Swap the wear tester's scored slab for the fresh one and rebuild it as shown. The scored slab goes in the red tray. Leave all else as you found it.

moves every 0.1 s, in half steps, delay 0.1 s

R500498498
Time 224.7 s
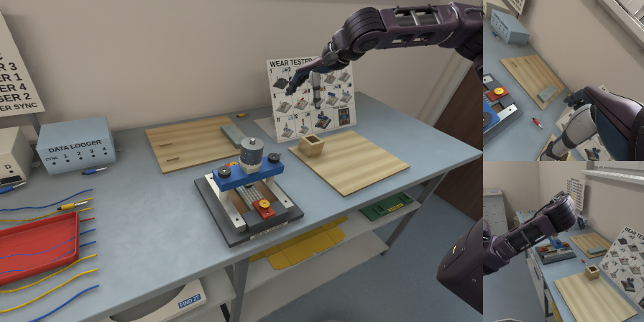C538 R545561399500600500439500579081t513490603i518589604m503590605r489590602l476588586e627514387

R500494498
R500484498e500484500
R500468496e500468500
R498452496e500454500
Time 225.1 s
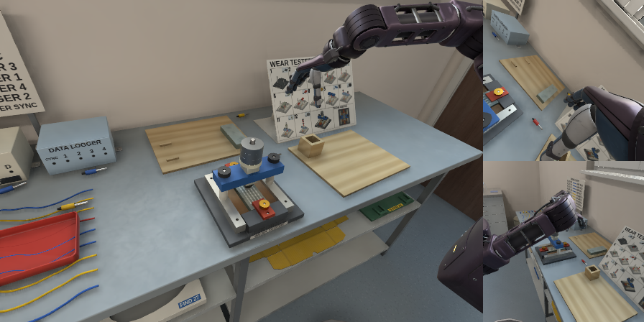C538 R545559400500600500439500579081t513490603i518589604m503590605r489590602l476588586e627513387

R498440496e500450498
R500442496e500450498
R500450496e502454500
R500454498e502454500
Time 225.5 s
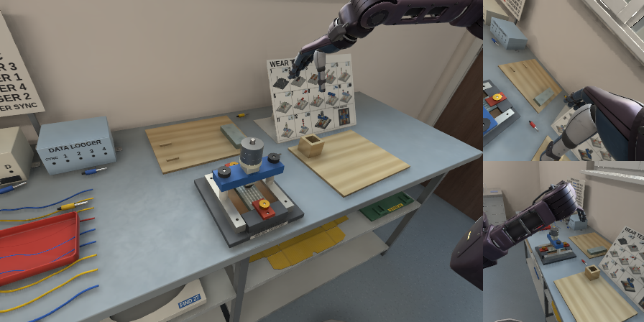C538 R544549399500600500439500579081t513490603i518589604m503590605r489590602l476588586e627504386

R500454498e500456500
R500456496e500456500
R500456496e500456502
R500454498e500452502
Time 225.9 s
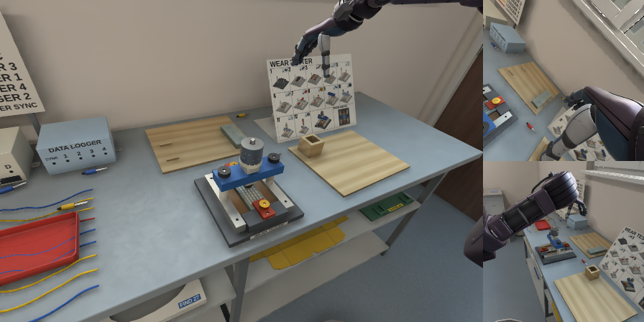C538 R545540399500600500439500579081t513490603i518589604m503590605r489590602l476588586e627495386

R500458498e500454502
R500470496e500462502
hold
hold
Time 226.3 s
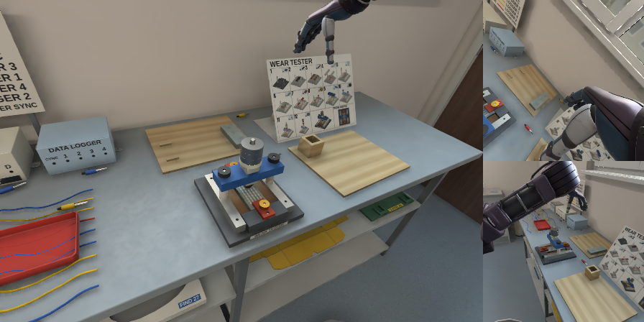C538 R545534399500600500439500579081t513490603i518589604m503590605r489590602l476588586e627487387

hold
R498496498
hold
hold
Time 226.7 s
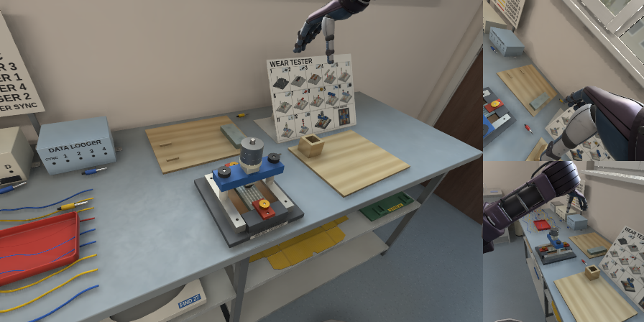C538 R545534399500600500439500579081t513490603i518589604m503590605r489590602l476588586e627486387

B500504499
B501512496
B502524491
B503536487
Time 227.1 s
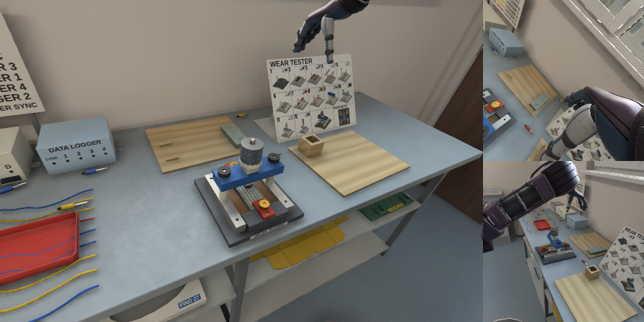C538 R544533399500600499439500579081t513490603i518589604m503590605r489590602l476588586e626486386

B504546484
B505554481
B506562479
R502500500 B507567477
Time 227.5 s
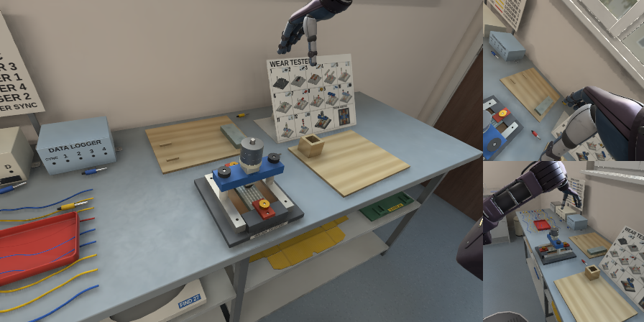C538 R532533391500600500443500582081t513490603i518589604m503590605r489590602l476588586e615486376

B507569476
B507570475
B507568476
B507565477
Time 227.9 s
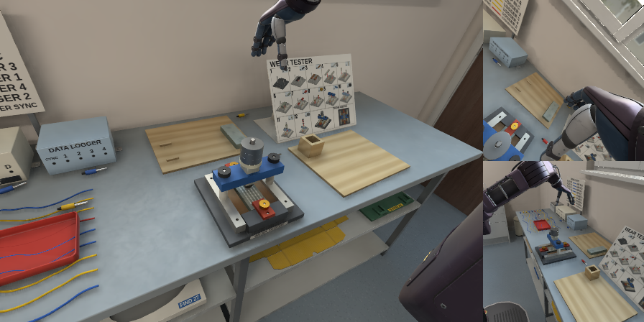C538 R515533381500600500449500586081t513490603i518589604m503590605r489590602l476588586e598486361

B506559479
B504551482
B503542486
B503532489
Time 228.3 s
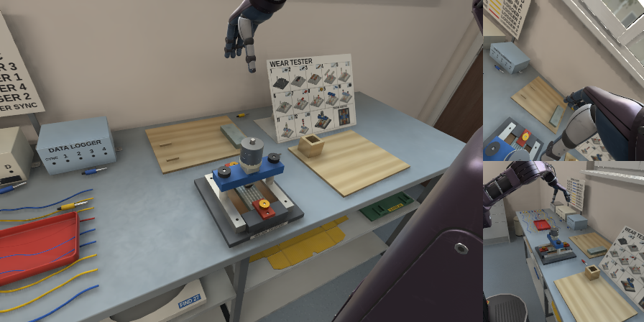C538 R501534375500600500454500589081t513490603i518589604m503590605r489590602l476588586e582486349

B502520493
B501509496
hold
hold
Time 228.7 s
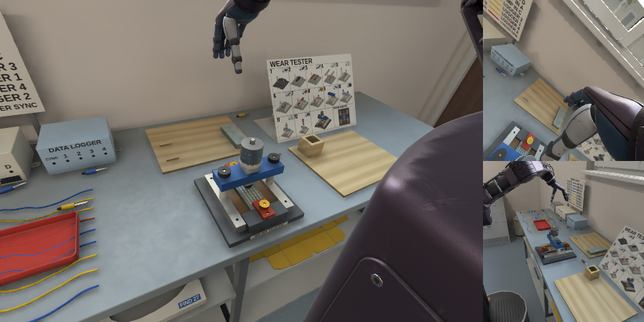C538 R496534373500600500456500590081t513490603i518589604m503590605r489590602l476588586e575486344

hold
hold
hold
hold
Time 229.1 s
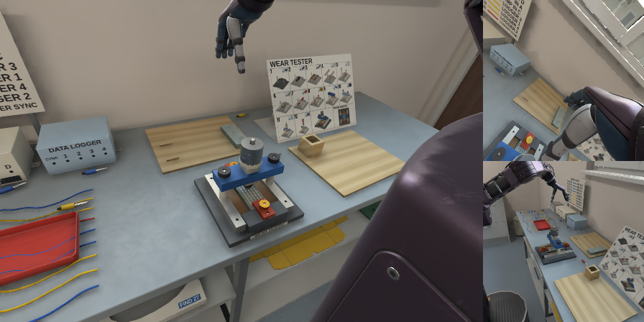C538 R497533373500600500456500590081t513490603i518589604m503590605r489590602l476588586e575486344

Ri501500500r500493501l500499501
Rm501500500r500468497l501483506
Ri502500500m502500500r501447475l505457499
Rr502456458l506448476
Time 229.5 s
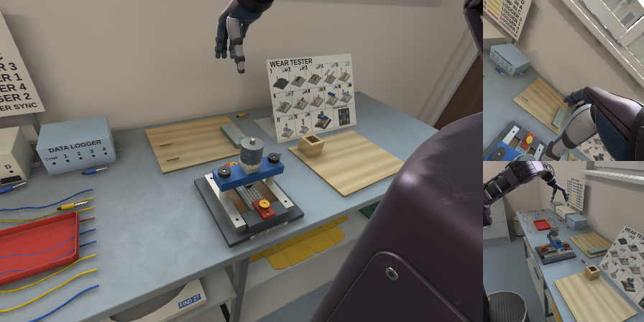C538 R497534373500600500456500590081t513490603i519589604m504590605r490567602l477577591e575486344

Rr501478462l504466460
Rr500497480
Rr500500492l500501485
Rr501500496l500500496
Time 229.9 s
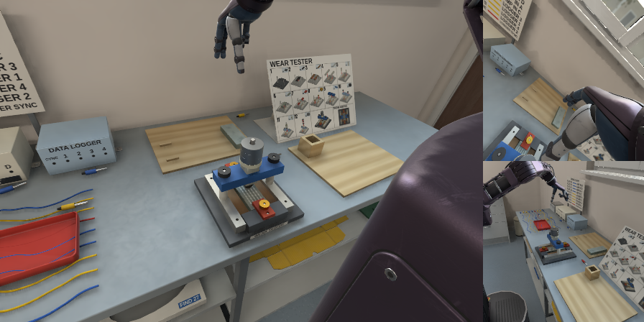C538 R497533373500600500456500590081t513489603i520589604m505590605r491534559l482533553e575486344

R504510496500498500500t500505501i500492501m500495500r501500497l500500498
R512530491500494500500
R525558489500490500500t500505501m500495500
R537580486500486500500t500505500m500495500
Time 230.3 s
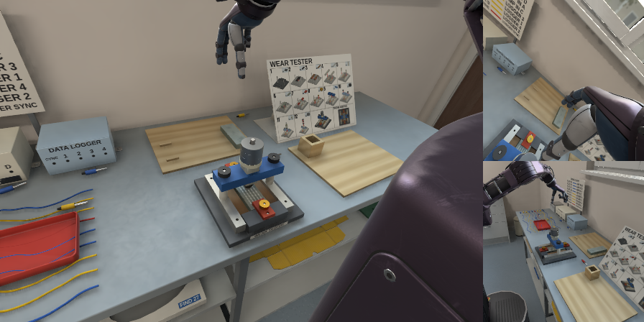C538 R498537372500600500453500588077t513494604i520581605m505585605r492534556l482533550e577487345

R541594484500484500500t500507501i500497500m500497500
R543600482500484500500t500520501i500490501m500491500r500500498l501500498e547548513
R543604482500484500500t499500500i500501500m500499500r499500500l501500500e543548512
R541604482500484500500t500495499r500500501
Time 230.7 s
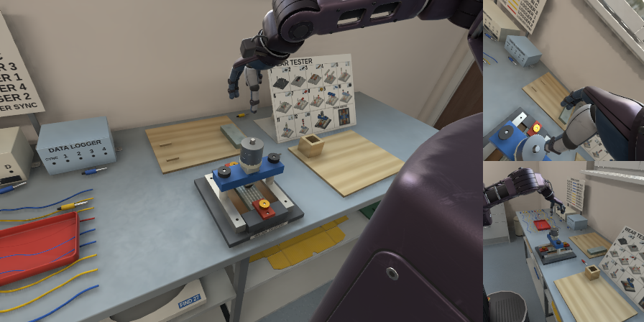C538 R506555370500600500445500583057t513507606i520575606m505578605r492534555l482533549e585496348

R535592484500484500500i500505499r500500501l500500501
R523574489500486500500
R512546493500490500500
R504524496500494500500
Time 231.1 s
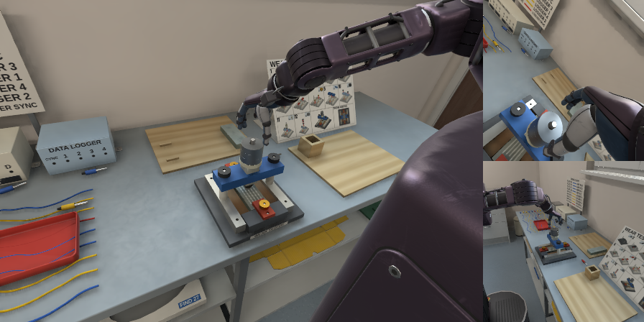C538 R513572368500600500437500577069t513499604i520580605m505581605r492534556l482533550e592505350

hold
hold
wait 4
R498496496
hold
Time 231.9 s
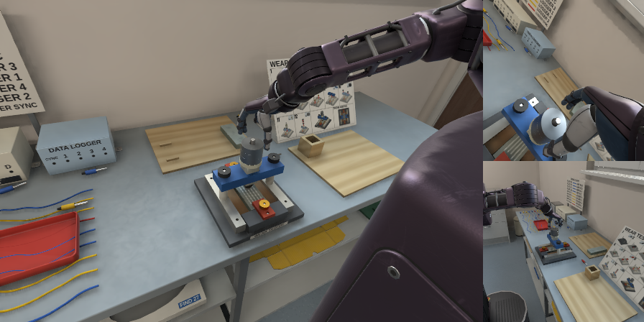C538 R513574367500600500435500576070t513498604i520580605m505581605r492534556l482533550e593508350

hold
hold
R498520498t500506500i500494500m500495500
R496536496
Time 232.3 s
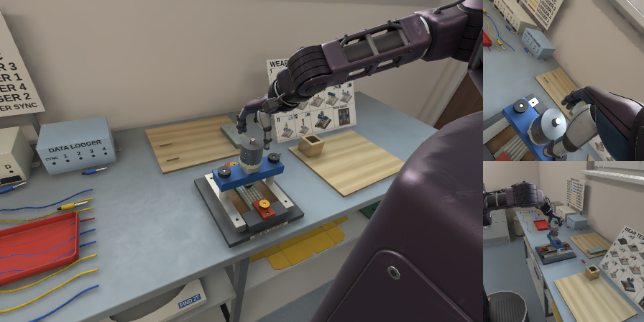C538 R513573367500600500435500576069t513499604i520580605m505581605r492534556l482533550e593507350

R498532496t500505500i500494500m500495500
Rt500505500i500494500m500495500
Rt500505500i500494500m500495500
Rt500505500i500494500m500495500
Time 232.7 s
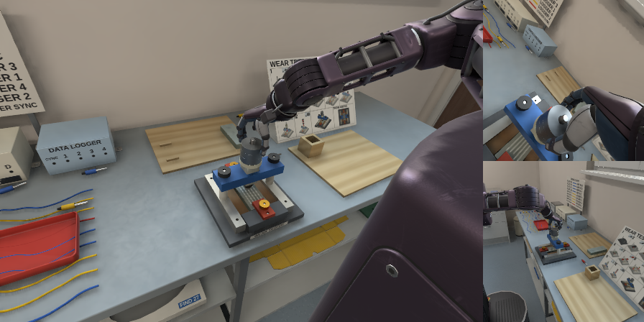C538 R513578367500600500435500576054t513506604i520571605m505574605r492534556l482533550e592510351

Rt500505500i500499500m500495500
R498500498t499500500m500495500
Rt500501500i500499500m500499500
Rt501511499i500494500m500496499r500500499l500500499
Rt501521497i499490499m500492498r500500497l500500498
Rt502526496i499488499m500489498l501500498
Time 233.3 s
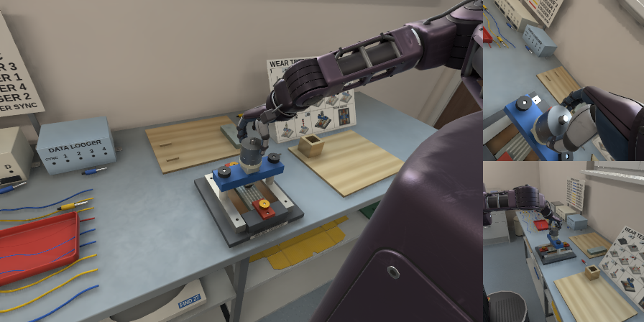C538 R513578367500600500435500576049t513508604i520569605m505569605r492534555l482533550e592511351

Ri499488499m500489498l501500498
R498492498t502526495i499486498m500487497r500500498l501500498
R498480498t502525495r500500498e502484496
R498464498r500500498l500500498e504472492
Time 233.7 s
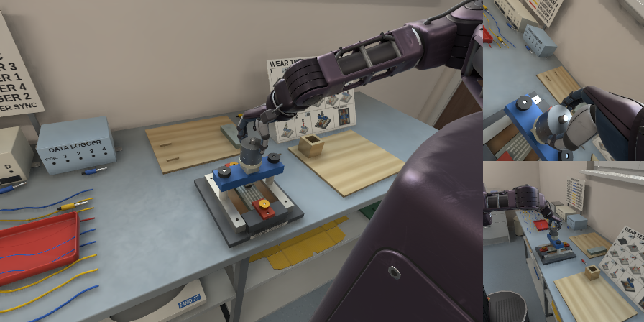C538 R513578367500600500435500576046t513510605i520569605m505569605r492534552l483533547e592510351

R500452496
R512452503m500488497r500500498l500500498
R537464518
R562494533500500498500
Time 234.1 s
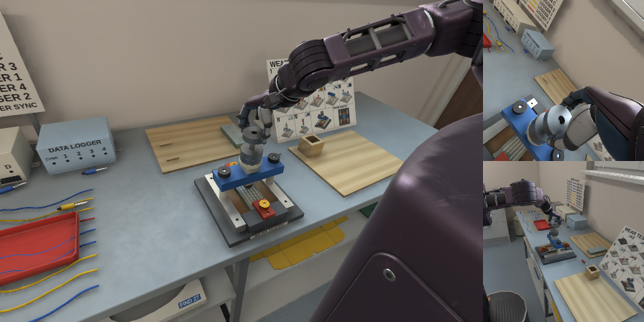C538 R514570368500600500435500576046t513510605i520569605m505569605r492533550l482533545e593506349

R576532540r500501498l500501499
R578562540e569554482
R578574540
R576576540
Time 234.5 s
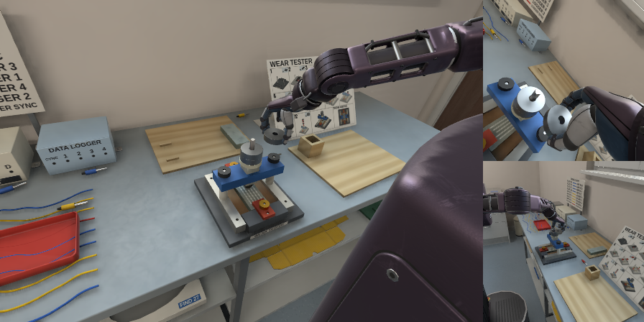C538 R528577376500600500435500576046t513510605i520569605m505569605r492534548l482534544e605511346

R574578540e549556479
R568584534r499501499l500501499
R562590531
R549600523
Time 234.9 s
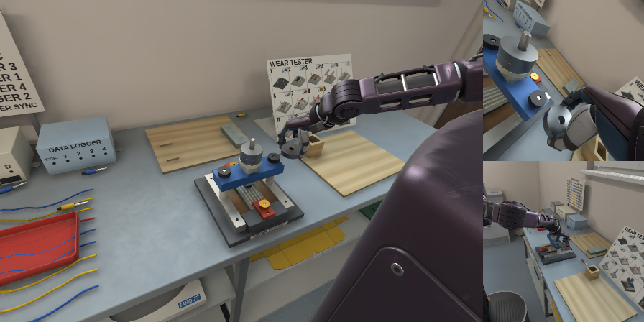C538 R542593383500600499435501576046t513510605i520569605m505569605r492535547l482534543e614521342

R533606516
R518608507
R506598502
R500576498
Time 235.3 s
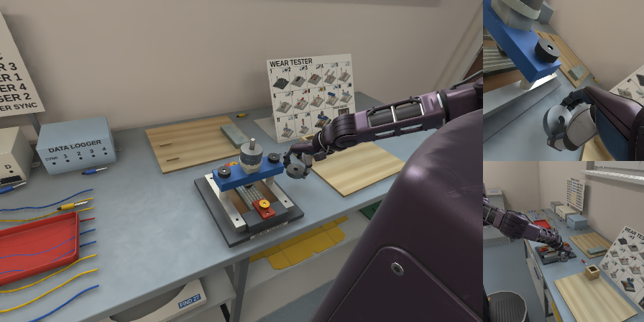C538 R549614387501600500435501576046t513510605i520569605m505568605r491535547l482535543e613531343

R498546498
R496520498
R496508498
R498504496
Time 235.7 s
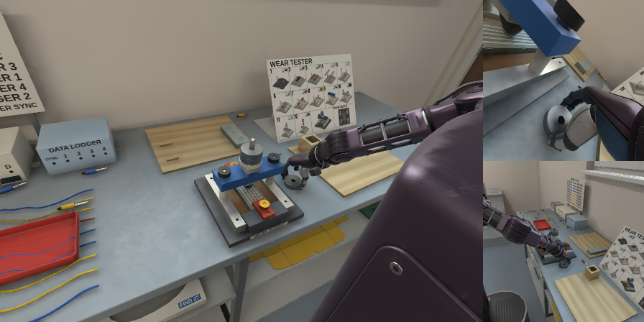C538 R549623387500600500435501576046t513510605i520569605m505568605r491535547l482535543e610537344

hold
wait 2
Rt502519497i499489499m500491498r500501500
R500498498t501507500i499496500m500497500
Rt500499500i500501500m500501500r500499500
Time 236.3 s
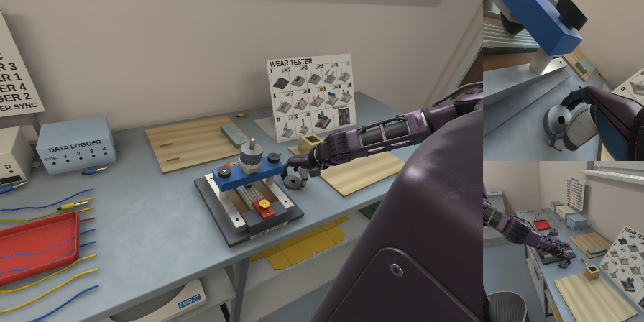C538 R549623386500600500435500576047t513510605i520569605m505569605r491536547l482535543e610538344

Rt500497500i500503500m500503500r500499500
R498496498t500496500i500505500m500505500
R498492498t500489500i500512500m500512500r500500503l500500502
R498480498t500491500i500508500m500509500r500499503l500499503e506484500
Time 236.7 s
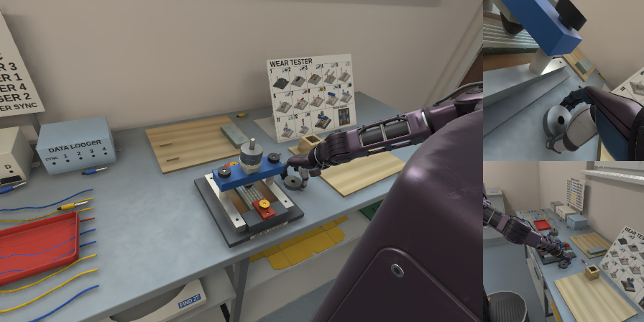C538 R549623386500600500435500576055t513505605i520573605m505573605r491535547l482535543e610538343

R498466498t500495500m500504500r500499506l501498505e508476500
R494434496l500499503e514460497
R488408493t500501500l500500502e520450493
R475392485r500500502l500500501e520444493
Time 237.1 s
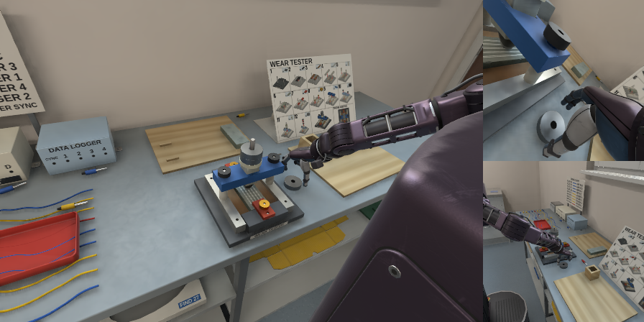C538 R548614386500600500435500576069t513498605i520580605m505580605r492534553l482533548e612534343

R459392474500500500500l500500501e508452498
R438402465r500500502l500500501e492458504
R424412458l501500501
R413424453
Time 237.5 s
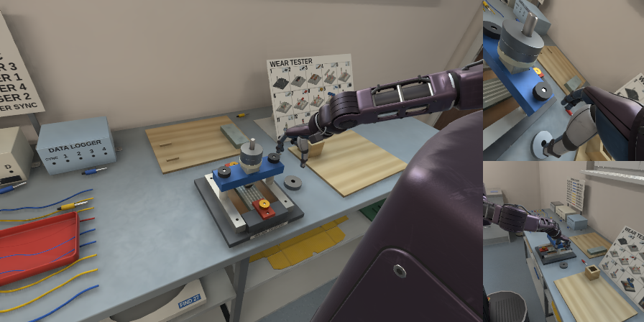C538 R540594382500600500435500576068t513499605i520580605m505580605r492533555l481533549e614524343

R409428449
R407434447l500500501
R411442449e431462526
R424460458
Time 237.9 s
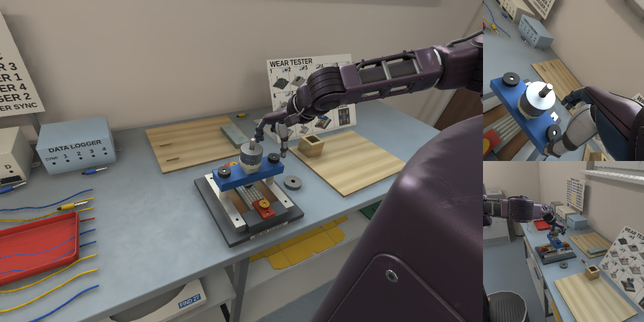C538 R523581372500600500435500576068t513499605i520580605m505580605r492534556l482533550e604519348

R440480467
R467492480
R487498491
hold
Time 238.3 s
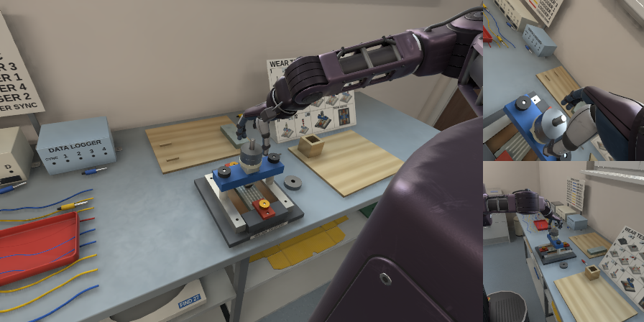C538 R513577367501600500435500576068t513499605i520580605m505580605r492534556l482533550e593514351

hold
R498518498t500504500i499495500m500495500
R496534498
R498532498i500495500m500495500
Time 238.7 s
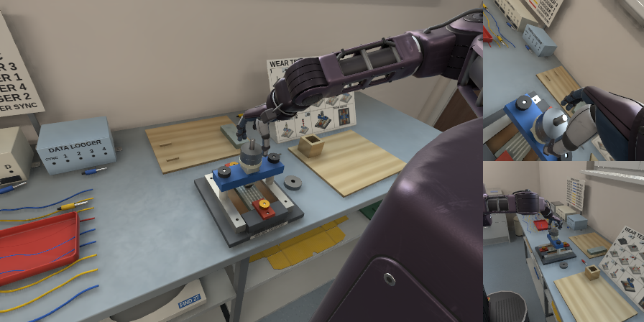C538 R513579367500600500435500576064t513501605i520577605m505577605r492534556l482533550e593515351

Rt500503500i500495500m500495500
Rt500503500i500495500m500495500
Rt500503500i500495500m500495500
Rt500503500i500495500m500495500
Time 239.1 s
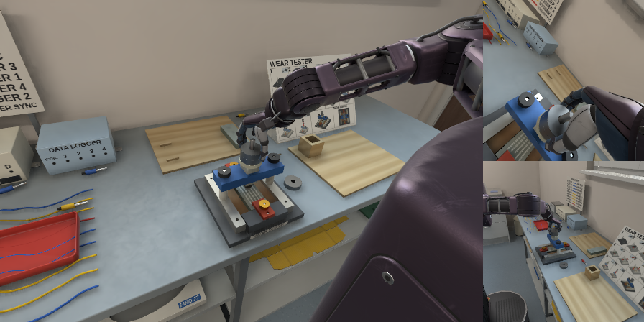C538 R513582367500600500435500576054t513505605i520571605m505571605r492534556l482533550e593517352

Rt500503500i501500500m500500499
Rt500503500i500501500m500501500
Ri500498500m500497500
Rt500512499i499492499m500492499r500500498l500500498
Rt501521497i499488498m500488497
R498500498t501524496i499488499m500488497r500500497l501500498
R498488498t501525495i499487498m500487497l501500498
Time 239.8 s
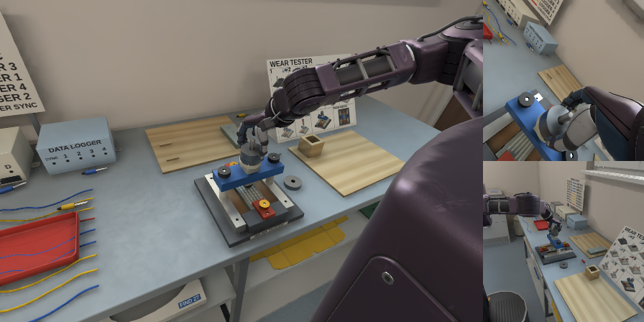C538 R513582367500600500435500576047t513508605i520568605m505567605r492534554l482533549e593517352

R498470498i499486498r500500498
R498448498r500500498l500500498
R500432496r500500498l500500498
R487434487500496500500e496460494
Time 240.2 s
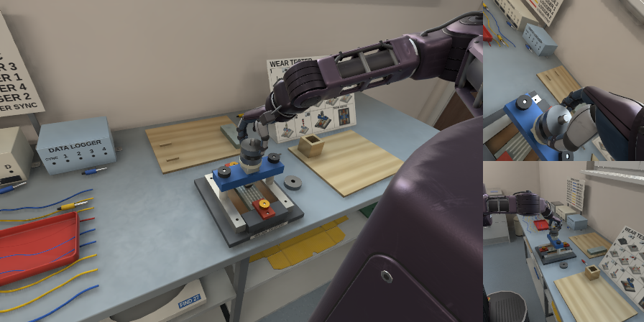C538 R513578367500600500435500576046t512509604i521568605m505567605r492533552l482533546e593515351

R464452472500492500500t503525495r500500498l500501498e472466502
R440488457500488500500e445484511
R425530448500488500500e427512518
R423558444500490500500t502525496r500501498l500501499e413532519
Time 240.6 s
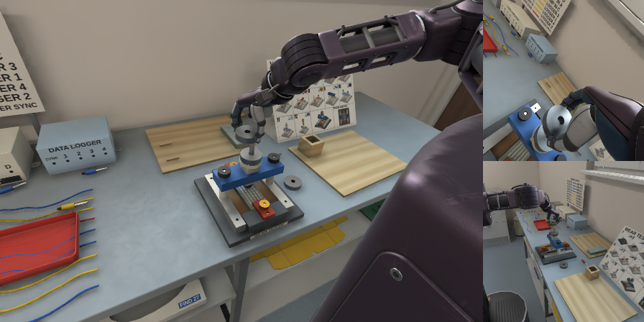C538 R507569363500600500432500573046t513509604i521567605m505567605r492533550l482534544e589509351

R423572442500492500500e411542517
R427576446500492502500e412550511
R433580448500490502500e418558504
R441588455500490502500e428566500
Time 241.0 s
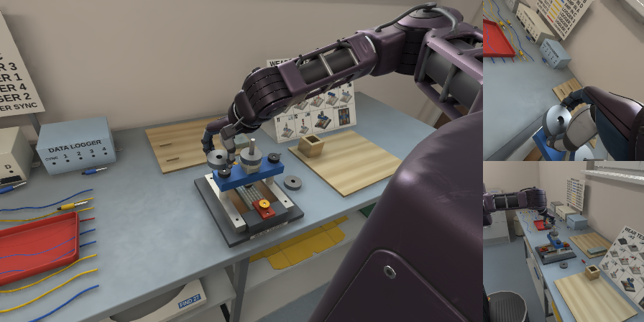C538 R492582353500600500428500569046t513508605i521567605m505567605r492534548l482535543e572516355

R452598463500490500500r500501499
R465606474500490500500
R479612483500490502500e469578490
R491608490502492502500
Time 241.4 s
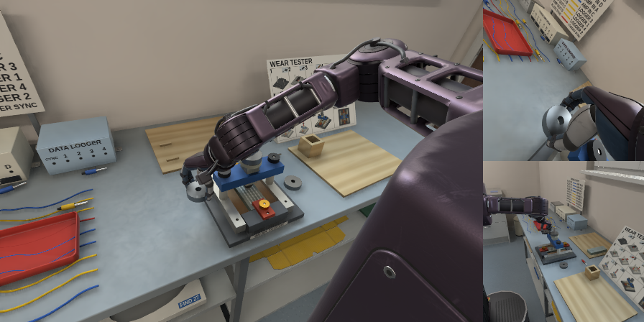C538 R483600346500600500423501564046t513508605i521567605m505566605r492535547l482535543e559530354

R498598496502492502500
R502576498
R502548498500496500500
R502524498
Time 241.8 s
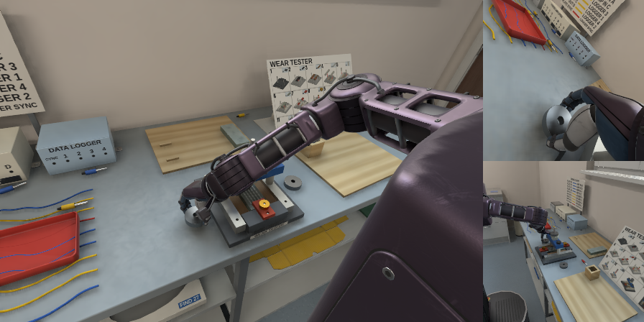C538 R481619346500600500420500560046t513508605i521567605m505566605r492535547l482535543e557543352

R500512498
R500506498
hold
hold
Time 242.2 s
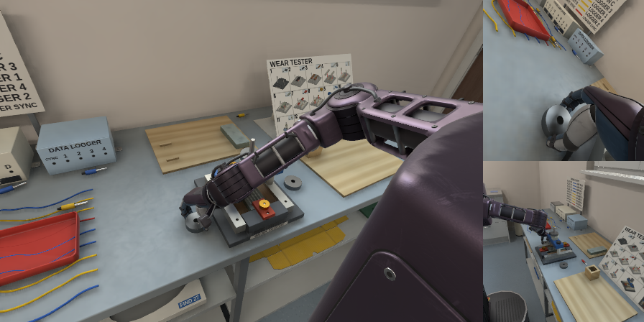C538 R481623345500600500420500560046t513508605i521567605m505566605r492535547l482535543e557546351

Rt501513499i499493500m500494499
Rt499500500i500499500m500499500
Rt500498500i500502500m500502500
R500500498t500496500i500504500m500504500
R500498498t500491500i500510500m500511500r500500501l500500501
R500492498i499511500m500515500r500499505l500500503
R498480498t500495500i499507500r500499504l500498504
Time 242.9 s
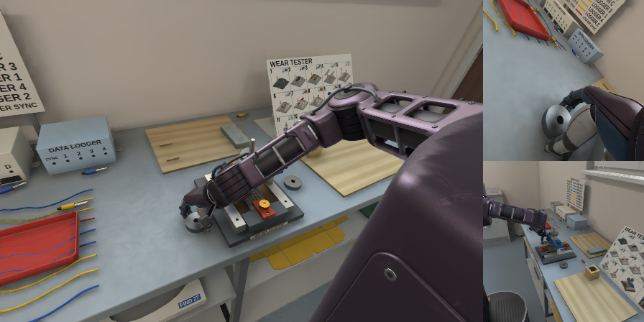C538 R482623345500600500420500560061t513501605i521575605m505574605r492535548l482535544e557546351

R500464498t500499500m500504500l500499502e500468508
R502436502500504500500t500501500m500499500r500500502l501498503
R508408506500508500500
R521392513500512500500r500500502
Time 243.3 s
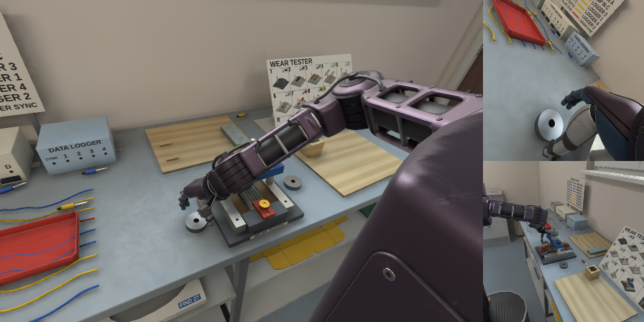C538 R482614346500600500421500561069t513498605i520580605m505581605r492534552l482533548e557541352

R537390522500512500500m500499500r500500502l500500501e545418514
R554398535500512498500l500500501
R564406545500512498500r500500502l500500501
R575416550500512498500
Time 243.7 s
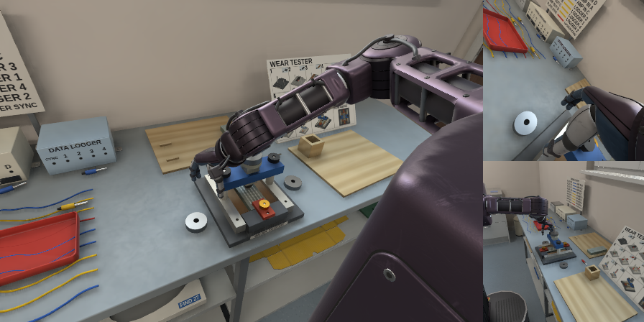C538 R490594351500600500426500567068t513499605i520580605m505580605r492534554l482533549e566526355

R579424554500510500500
R583434558500510500500e599454485
R581448556500512500500e587462479
R562480543500512498500e563486485
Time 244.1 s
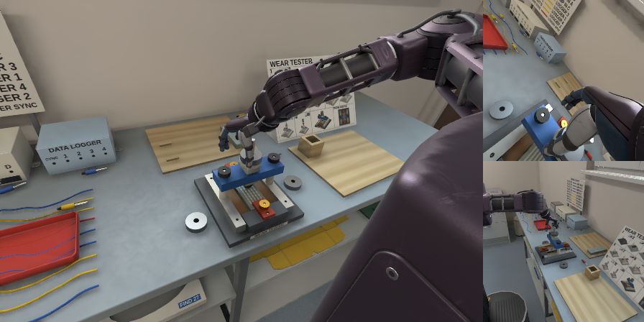C538 R505580362499600500431499572068t513499605i520580605m505580605r492534555l482533550e584516354

R539512526500510498500e534508492
R517520511
R506512504
R500502500500502500500
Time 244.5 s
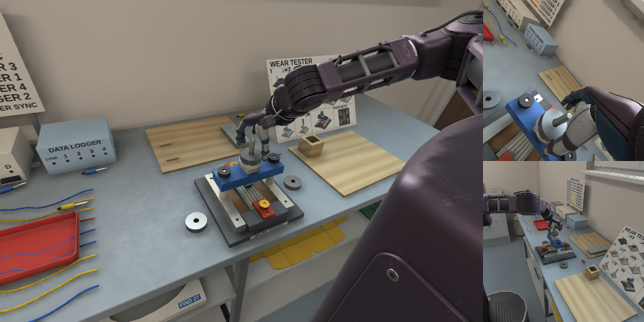C538 R513581367500600500435500576068t513499605i520580605m505580605r492534555l482533550e593515352

hold
hold
R498516498t500504500i500495500m500495500
R496532498
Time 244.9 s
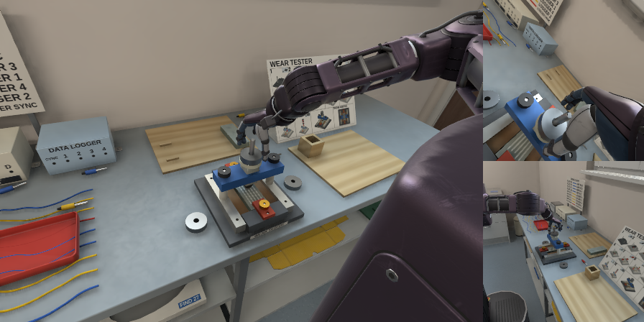C538 R513581367500600500435500576068t513499605i520580605m505579605r492534555l482533550e593516351

R498530498t500504500i500495500m500495500
R498514498t500504500i500495500m500495500
Rt500504500i500495500m500495500
Ri500495500m500495500
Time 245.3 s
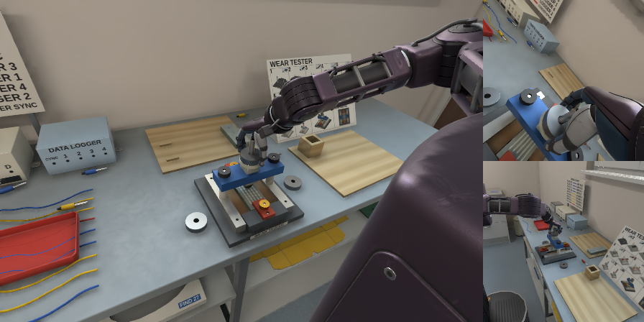C538 R513586367500600500435500576056t513504605i520572605m505572605r492534555l482533550e592519352

Rt500504500i500495500m500495500
Ri500495500m500495500
Rt500499500i500499500m500499500
Rt500509500i499496500m500496499r500500499
Rt501519498i499492499m500492498r500500497l500500498
Rt501526496i499488498m500489497l501500498
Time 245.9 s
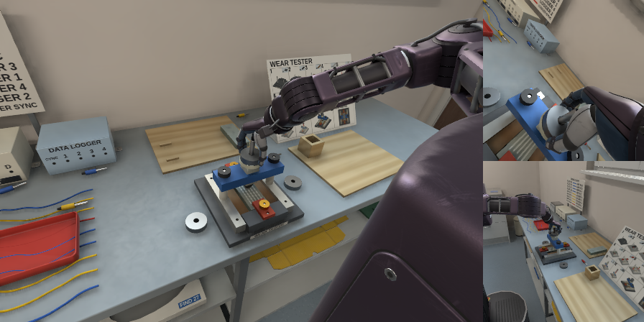C538 R513586367500600500435500576049t513507605i520568606m505568605r492534555l482533550e592519352

hold
R498490498t502525495i499486498m500487497r500500498l501500498
R498474498r500500498
R498456498r500500498l500500498
